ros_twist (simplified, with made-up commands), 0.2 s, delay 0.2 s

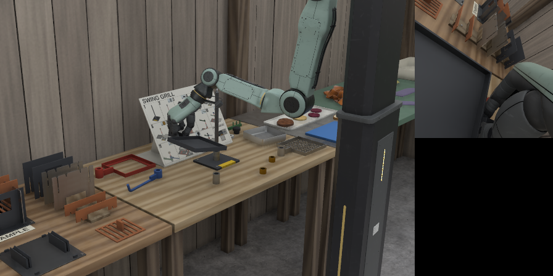R 559 138 166, 17 -13 -98, 48 88 -3, 0, tips 16 49 146, 22 64 149, 8 54 76, -13 39 101. Base. Camera -789 1688 887, 58 -74 -33, -79 -62 0

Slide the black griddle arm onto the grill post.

twist: {linear: {x: -0.026, y: -0.152, z: 0.177}, angular: {x: -0.14, y: 0.00, z: -0.40}}
gripper: {position: 0.000}
thumb: {thumb_x: 0.000, thumb_y: 0.000, thumb_z: 0.000}
index: {index_x: 0.000, index_y: 0.000, index_z: 0.000}
middle: {middle_x: 0.000, middle_y: 0.000, middle_z: 0.000}
ring: {ring_x: 0.000, ring_y: 0.000, ring_z: 0.000}
cmd_vel: {linear: {x: 0.000, y: 0.000}, angular: {z: 0.00}}
